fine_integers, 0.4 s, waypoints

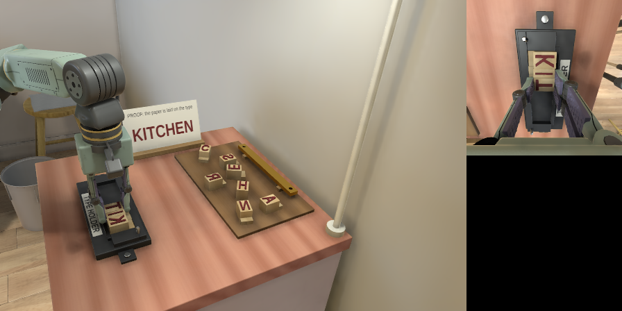R 501 14 45, 0 0 -100, -100 1 0, 33. Base. Camera 421 -553 495, 43 74 -52, 88 -48 6
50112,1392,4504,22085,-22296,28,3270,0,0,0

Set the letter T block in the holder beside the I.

50125,1290,4460,22133,-22347,107,4769,-15,-14,-2
